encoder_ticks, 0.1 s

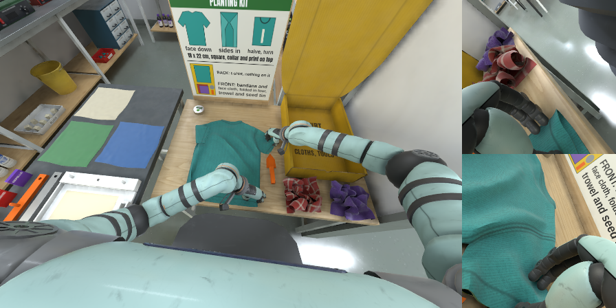R joints 57 41 -78 77 58 -34 30, 550 -128 794, 9 -6 -99, 74 67 3, 25, tips 13 21 105, 18 58 105, 4 58 105. L joints 18 16 -52 107 61 -80 -6, 267 -52 794, 0 -2 -100, -4 100 -2, 29, tips 13 -19 104, 18 -61 105, 4 -61 105. Torso joints 302. Base. Head 7 55. Camera 98 7 1415, 51 7 -86, 12 -99 -1
2701,2510,1163,2920,2704,1658,2385,25,13,21,105,18,58,105,4,58,105,2250,2230,1453,3269,2743,1143,1977,29,13,-19,104,18,-61,105,4,-61,105,302,0,0,2048,2124,2679

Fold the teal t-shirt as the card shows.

2704,2501,1160,2905,2710,1663,2376,18,13,24,105,18,54,105,4,54,105,2248,2236,1455,3270,2747,1147,1971,30,13,-18,104,18,-61,105,4,-61,105,302,0,0,2048,2124,2679
